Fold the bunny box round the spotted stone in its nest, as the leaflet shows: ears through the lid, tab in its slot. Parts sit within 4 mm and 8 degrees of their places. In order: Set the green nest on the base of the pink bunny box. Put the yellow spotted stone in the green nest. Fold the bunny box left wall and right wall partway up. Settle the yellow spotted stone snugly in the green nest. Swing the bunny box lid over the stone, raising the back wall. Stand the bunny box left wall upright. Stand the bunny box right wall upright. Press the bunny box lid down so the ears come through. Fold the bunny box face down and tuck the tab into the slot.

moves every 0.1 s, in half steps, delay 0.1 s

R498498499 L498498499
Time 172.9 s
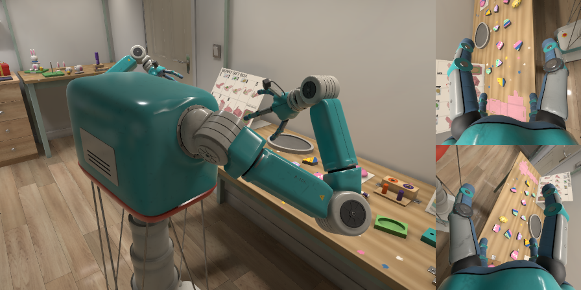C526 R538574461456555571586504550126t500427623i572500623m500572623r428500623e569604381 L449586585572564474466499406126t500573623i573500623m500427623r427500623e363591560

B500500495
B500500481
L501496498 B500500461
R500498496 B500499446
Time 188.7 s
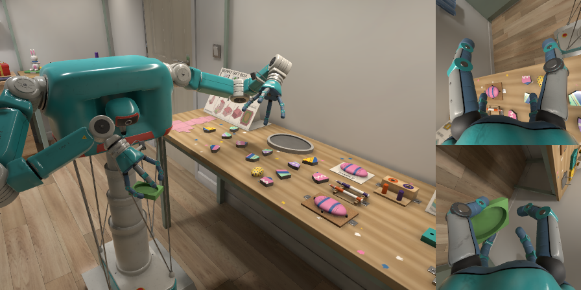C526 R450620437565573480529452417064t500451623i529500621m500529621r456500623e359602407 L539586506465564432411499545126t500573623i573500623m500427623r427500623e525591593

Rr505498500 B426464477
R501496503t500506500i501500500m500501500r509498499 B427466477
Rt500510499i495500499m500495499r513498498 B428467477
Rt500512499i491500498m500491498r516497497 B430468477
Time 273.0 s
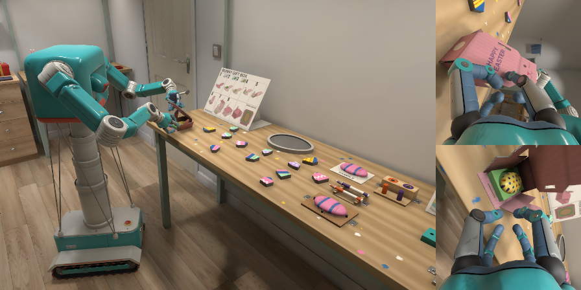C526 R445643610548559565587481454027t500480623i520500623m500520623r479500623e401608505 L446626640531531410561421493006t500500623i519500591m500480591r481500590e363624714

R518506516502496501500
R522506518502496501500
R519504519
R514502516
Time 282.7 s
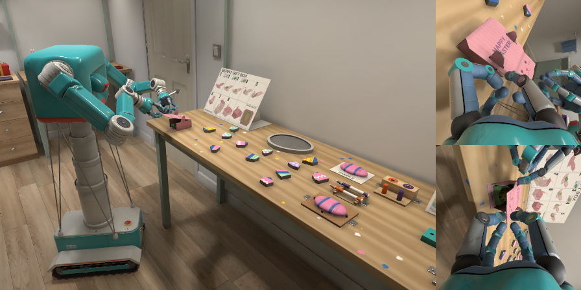C526 R427626614564557551576442470014t500486623i514500623m500514623r487500623e403612518 L436633640542552426548418470000t500500623i519500591m500491595r481500590e357621722

Lm500500504
Lm500499504
Lm500499504
Lm500499504
Rt500504500i496500500m500496500r504500500 Lm500499504
R501496503t500503499i495500498m500495498r505500498 Lm500499504
R502496504t500511494i484500491m500484491r516500491 L500496500m500498504
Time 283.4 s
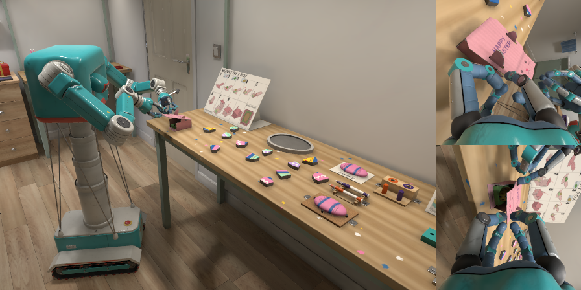C526 R427626615564557551576442470011t500488623i512500623m500512623r488500623e403612518 L436633640542552426548418470000t500500623i519500591m500490603r481500590e357621722

R503496507t500502499i497500499m500497499r503500499 L501496498m500498504
R504496509t500507496i489500494m500490494r510500494 L501498498498500499500m500498504
R504496512t500501500i498500499m500498499r502500499 Lm500498504
R504496512t500499502i502500502m500501502r498500502 L500498500m500498504
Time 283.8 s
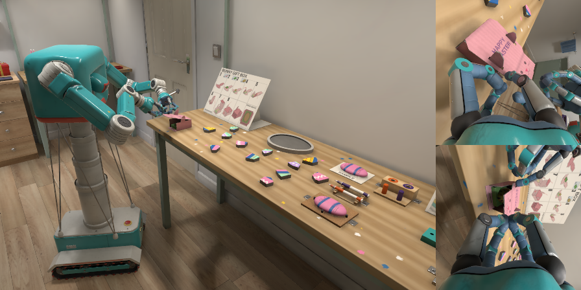C526 R428626616564557551576442470002t500492621i507500621m500507621r493500620e404612519 L437633639542551425548417470000t500500623i519500591m500487608r481500590e357622721

R505496510t500499501i500500501m500500501r499500501 L499496497500502500500m500498504
R505496510t500501499i498500499m500498499r502500499 L500496496m500497504
R507496511t500502499i498500499m500497499r502500499 L502498497m500497504
R505496510t500507497i491500495m500491495r509500496 L503498495m500497504
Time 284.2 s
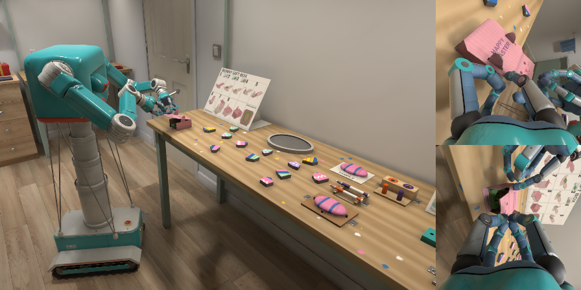C526 R430626619564557551576442470004t500491622i508500622m500509622r492500621e405612522 L437633639542551425548417470002t500500623i519500591m500484613r481500590e358621721

R505496510r508500496 L503498492m500497504
R505498510t500502499i498500499m500497499r502500499 L503498492m500497504
R505500510t500499500i501500500m500499500r499500500 L504498493m500496503
R505502508t500498501i502500502m500502501r498500502 L505498492m500496503
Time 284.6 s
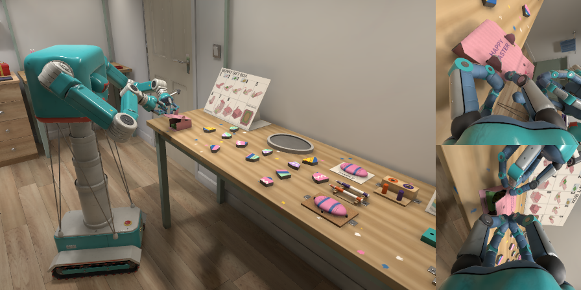C526 R431626621564557551576442470003t500492622i507500622m500508622r493500622e405612524 L438633638542551425548417470007t500500623i519500591m500480618r481500590e359622720

R504502505t500499501m500501501 L502500494m500496503
R502500504i501500501r499500501 L499502497m500496503
R501500503 Lm500496503
R500498500
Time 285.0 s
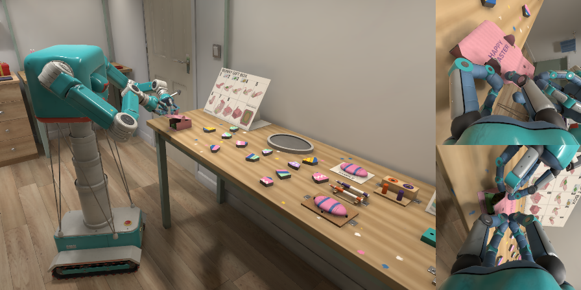C526 R432626622564557551576442470006t500490623i509500623m500510623r491500623e406612525 L439634636542551425548417470011t500500623i519500591m500476622r481500590e360622719

hold
hold
Lm500507501
Lm500508500
Lm500514495
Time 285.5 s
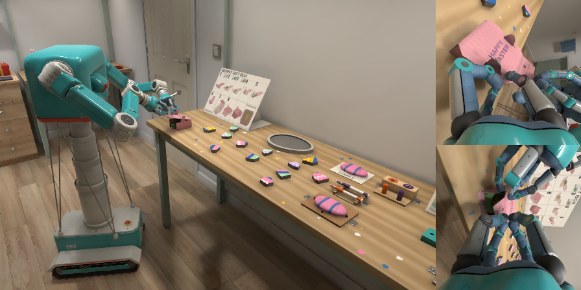C526 R432626622564557551576442470006t500490623i509500623m500509623r491500623e406612525 L439634636542551425548417470011t500500623i519500591m500476624r481500590e360622719

Lm500514494
Lm500513494
Lm500513493
Lt500499500m500513493
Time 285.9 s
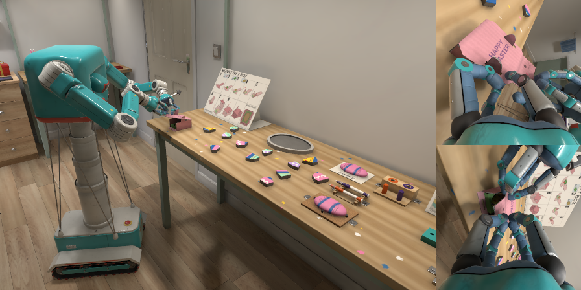C526 R432626622564557551576442470006t500490623i509500623m500509623r491500623e406612525 L439634637542551425548417470002t500501623i519500591m500486621r481500590e360622719

hold
Lm500513493
L498498499
Lm500512493
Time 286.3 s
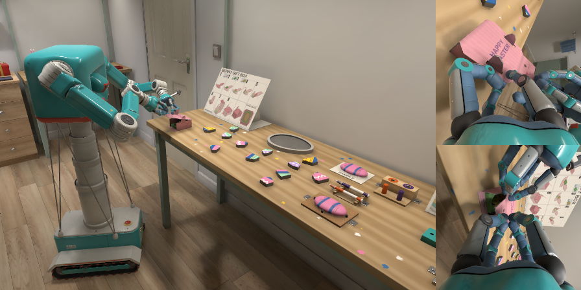C526 R432626622564557551576442470006t500490623i509500623m500509623r491500623e406612525 L439634637542551425548417470001t500503625i519500591m500488620r481500590e360622719

hold
hold
R499506502500502500500
R501516503500504500500 L498500499
R498520499 L498502499
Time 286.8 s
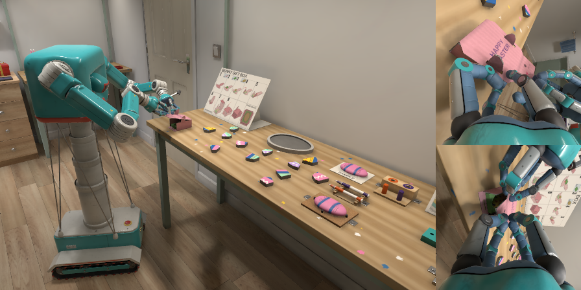C526 R433628623565557550575442469006t500490623i509500623m500509623r491500623e405612525 L439634636542551425548417470001t500503625i519500591m500488620r481500590e360622719

R495518497e494506494 L498502499
R495518497e496504495 L498500499
R497516498
R498518499
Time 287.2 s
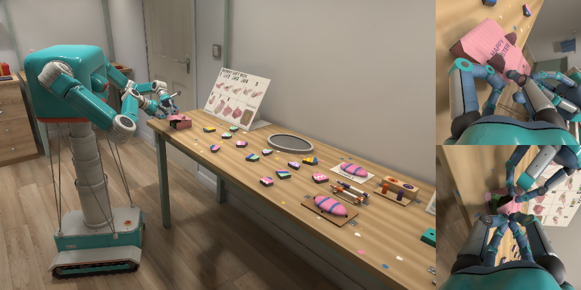C526 R432632622565557550575442468005t500491623i509500623m500509623r491500623e404614525 L439635636542551425548417470001t500503625i519500591m500488620r481500590e359622719

R500518500
R501518503
R502518504 L498498499
R505518503
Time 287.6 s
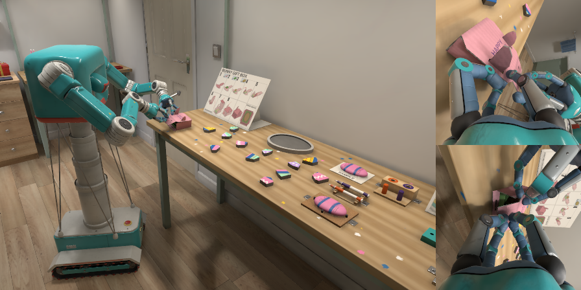C526 R432637622565557550575442468005t500491623i509500623m500509623r491500623e402616524 L439635636542551425548417470000t500503625i519500591m500489620r481500590e359622719

R505520503
R506520506 L498500499
R506518506
R506518506t500499501 L498502499
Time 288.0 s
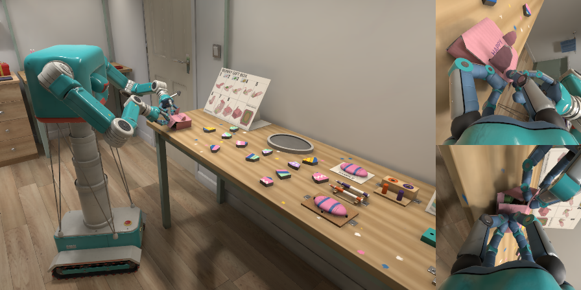C526 R434641623565557550575442468005t500491623i509500623m500509623r491500623e401618525 L438635636542551425548417470000t500503625i519500591m500490619r481500590e359623719

R507518504e500500504
R508518505 L497500498
R510516506 L497500498
R511514509 L497500498
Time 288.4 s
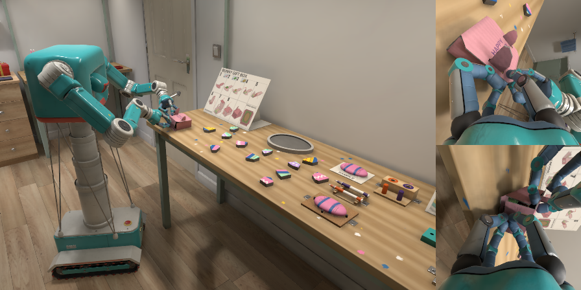C526 R436646625565557550575442468006t500490624i509500623m500509623r491500623e400618526 L438636636542551425548417470000t500504625i519500591m500490619r481500590e359623719

R511508509 L498500499
R507502507t500501499 L498500499
hold
hold
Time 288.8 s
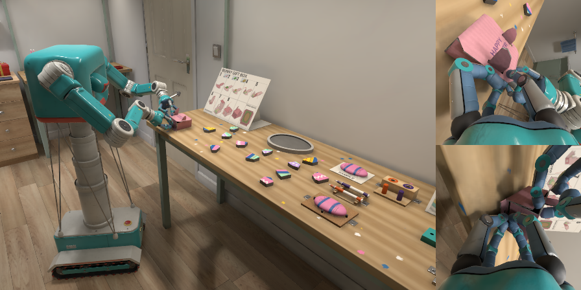C526 R437648626565557550575442468005t500491623i508500623m500509623r491500623e400619527 L438636636542551425548417470001t500504625i519500591m500490619r481500590e359623719

hold
L497502501
R501498503i502500501 L497506501
L496508502
R499498502 L496506502
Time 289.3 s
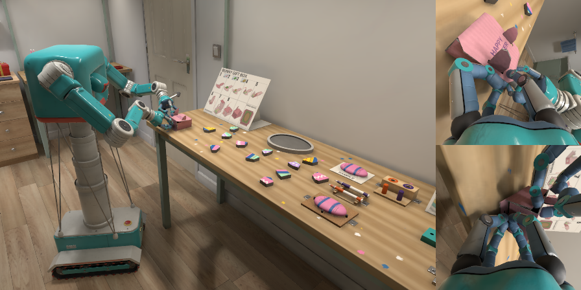C526 R437648626565557550575442468005t500491623i508500623m500509623r491500623e400619527 L438637636542551425548417470001t500504625i519500591m500490619r481500590e358623719

L496508502
R502498501m500501500 L496508502
Ri503500502 L497508501
L497506501
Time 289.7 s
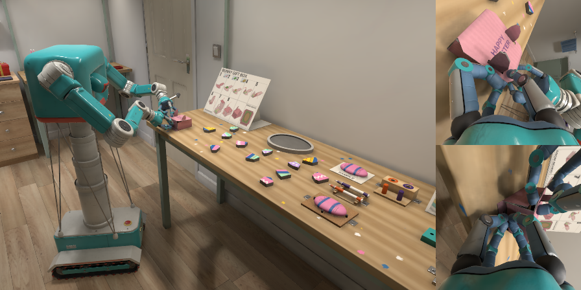C526 R437648626565557550575442468005t500491623i508500623m500509623r491500623e400619528 L437638637542551425547417471002t500505625i519500591m500489620r481500590e357623719

R501498503 L497508501
Ri504500502 L498510499
L498510499
Ri505500502
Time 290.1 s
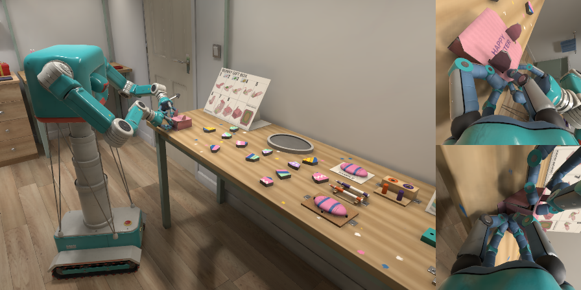C526 R437648626565557550575442468005t500491623i508500623m500509623r491500623e400619528 L437639637542550425547417471002t500506626i519500591m500490620r481500590e357624719

Rm500500501
hold
Ri506500502 Lt500494497
L498510499
L498512499
R503498502i506500503 L498512499
L499514497
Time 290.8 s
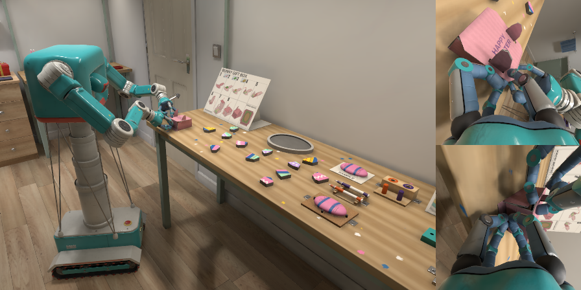C526 R437648626565557550575442468005t500491623i508500623m500509623r491500623e400619528 L437639637543550424547416471002t500506626i519500591m500490619r481500590e356624719

hold
hold
Rm500500499 Lt500499500m500495499
Ri507500503 Lt500499500m500494499
Lt500499500m500494499
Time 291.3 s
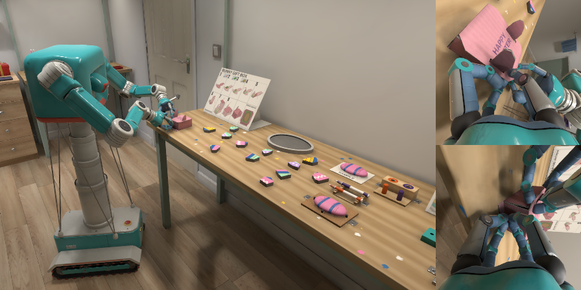C526 R438649626565557550575442468005t500491623i508500623m500509624r491500623e400619528 L437640637542550425547417471004t500507626i519500591m500489620r481500590e356624719

Lt500499500m500494499
Lm500494499
Ri508500503 Lm500494499
L499504497t500499499m500492500
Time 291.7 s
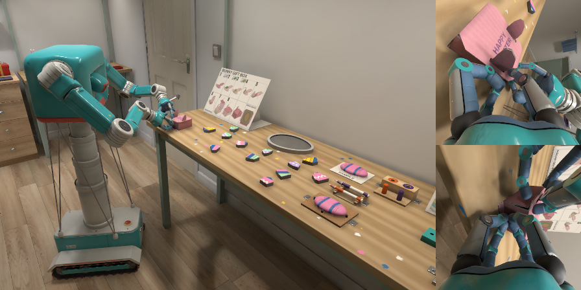C526 R438649626565557550575442468005t500491623i508500623m500510623r491500623e400619528 L437641638542551425547417471012t500507627i519500591m500482618r481500590e356624719

Lm500491501
Lm500491501
R501496503
Ri508500503 Lm500496500
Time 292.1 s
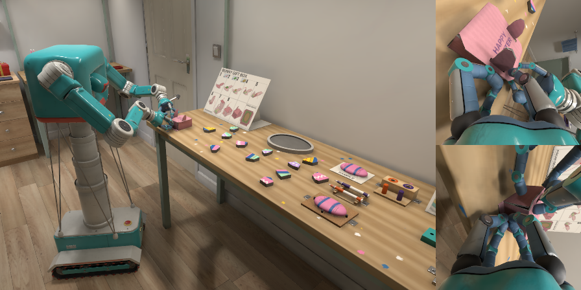C526 R438649626565557550575442468005t500491623i508500623m500509623r491500623e400619528 L437641637542551425547417470021t500508626i519500591m500473618r481500590e356624719

hold
R499496502t500495500i514500503m500504500r496500500
R495494497t500487500i524500502m500513500r487500500 L499502497
R489490488t500481500i535500500m500521500r479500500 L498500499
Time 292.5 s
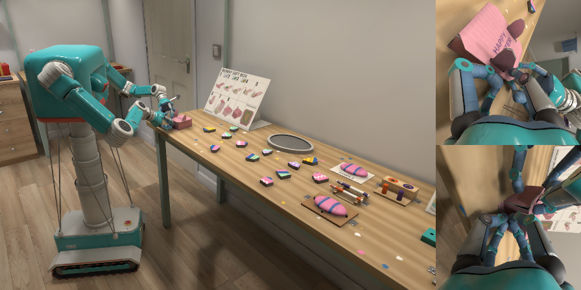C526 R437649626565557550575442468009t500488623i510500622m500511623r489500623e400619528 L437641637542551425547417470025t500508626i519500591m500469618r481500590e356624719

R480478471t500482500i536500498m500519500r481500500 L498496499
R474464455t500489500i531500498e499490457 L496492502
R474452441i510500499e502480444 L490486508
R479442432i492500501e502472437 L481482514
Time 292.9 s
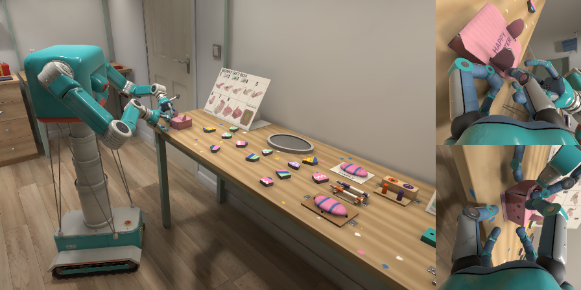C526 R433643619565557550575442468048t500469623i546500622m500530623r470500623e399618522 L437640638542551425548417470024t500507626i519500591m500469618r481500590e356624719

R489434431i486500502e506464435 L471478524m500500502
R500434436i488500501e508458439 L460476529m500502502
R506442449i493500500e507460452 L445466534m500503502
R506458464i496500500 L435454535m500502502
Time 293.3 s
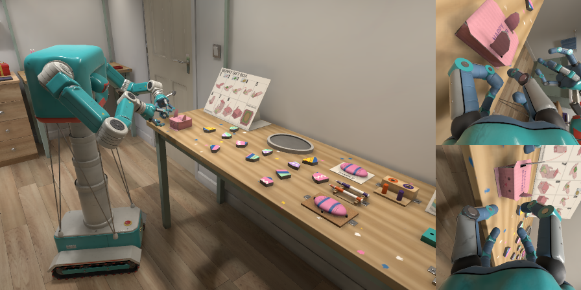C526 R432630605565557550575442468050t500469623i535500623m500532623r468500623e401611508 L429636643542551425548417470023t500507626i519500591m500470620r481500590e351622725

R503476481 L431444530m500500502
L432440521m500499502
L445450515
L460464510m500500501
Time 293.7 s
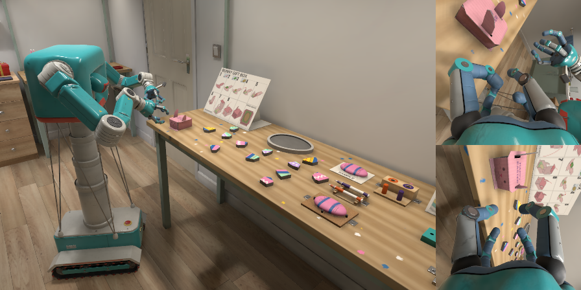C526 R433626601565557550575442468050t500469623i532500623m500532623r468500623e401607503 L415624649542551425548417470023t500507626i519500591m500470622r481500590e341617734

L479480503
L493492500
hold
hold
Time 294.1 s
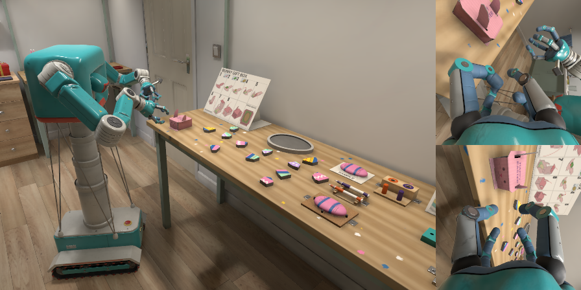C526 R433626601565557550575442468050t500469623i532500623m500532623r468500623e401607503 L411621650542551425548417470023t500507626i519500591m500470623r481500590e338615737

hold
hold
hold
hold
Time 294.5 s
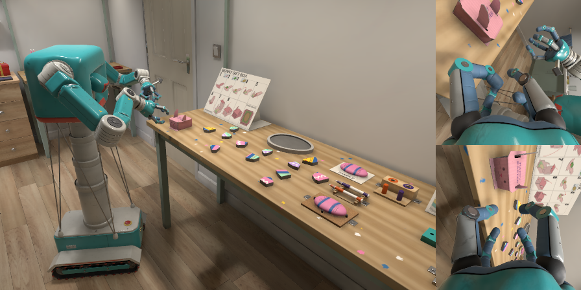C526 R433626601565557550575442468050t500469623i532500623m500532623r468500623e401607503 L411621650542551425548417470023t500507626i519500591m500470623r481500590e338615737

hold
hold
hold
hold
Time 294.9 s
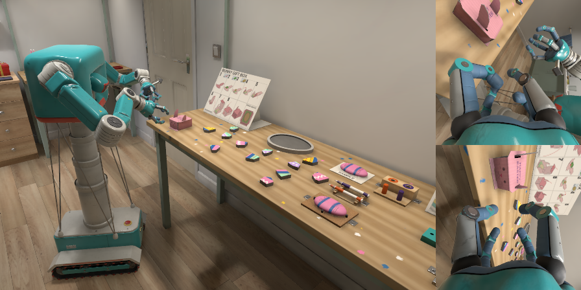C526 R433626601565557550575442468050t500469623i532500623m500532623r468500623e401607503 L411621650542551425548417470023t500507626i519500591m500470623r481500590e338615737

done
